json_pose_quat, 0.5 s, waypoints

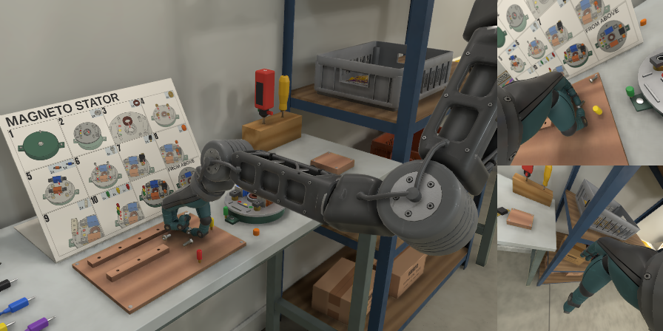R 384 -29 169, 0 0 -100, 100 1 0, 96, tips 15 -12 123, 21 106 124, 4 106 125, -13 107 122. L 321 672 4, 0 0 -100, -70 -71 0, 1, tips 18 -34 107, 19 -56 108, 7 -43 72, -10 -40 63. Base. Camera -501 780 529, 88 -25 -41, -27 -96 1
{"right": {"position": [0.384, -0.029, 0.169], "rotation": [0.002, -0.704, -0.710, 0.002], "gripper": 0.096, "thumb": [0.015, -0.012, 0.123], "index": [0.021, 0.106, 0.124], "middle": [0.004, 0.106, 0.125], "ring": [-0.013, 0.107, 0.122]}, "left": {"position": [0.321, 0.672, 0.004], "rotation": [0.000, 0.926, -0.378, 0.002], "gripper": 0.001, "thumb": [0.018, -0.034, 0.107], "index": [0.019, -0.056, 0.108], "middle": [0.007, -0.043, 0.072], "ring": [-0.010, -0.040, 0.063]}, "base": [0.000, 0.000, 0.000]}

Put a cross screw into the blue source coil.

{"right": {"rotation": [0.000, -0.707, -0.707, 0.000]}, "left": {"position": [0.294, 0.651, 0.003], "rotation": [-0.001, 0.945, -0.327, 0.000], "gripper": 0.000, "thumb": [0.018, -0.035, 0.106], "index": [0.019, -0.055, 0.107], "middle": [0.006, -0.043, 0.072]}, "base": [0.000, -0.001, 0.000]}
